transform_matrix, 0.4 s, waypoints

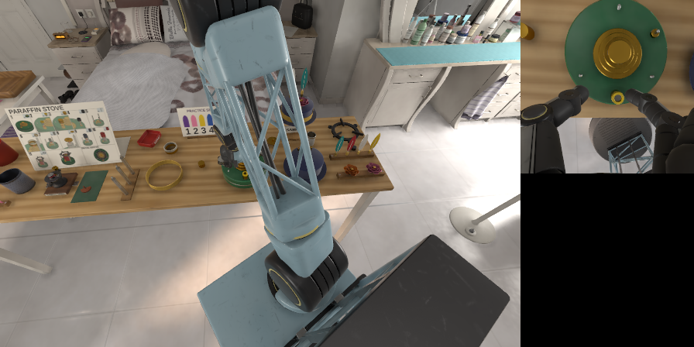R 561 -116 140, 25 -18 -95, -52 -86 3, 54, tips 0 -40 176, 30 124 157, 0 37 178, -30 124 157. Base. Camera 2 160 870, 50 -35 -79, -57 -82 0
matrix: 0.820 -0.517 0.245 0.561 -0.487 -0.855 -0.178 -0.116 0.302 0.027 -0.953 0.140; gripper: 0.054; thumb: 0.000 -0.040 0.176; index: 0.030 0.124 0.157; middle: 0.000 0.037 0.178; ring: -0.030 0.124 0.157
base: 0.000 0.000 0.000

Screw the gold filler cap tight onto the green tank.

matrix: 0.947 -0.108 0.304 0.621 -0.092 -0.994 -0.065 -0.085 0.309 0.033 -0.951 0.141; thumb: 0.000 -0.039 0.176
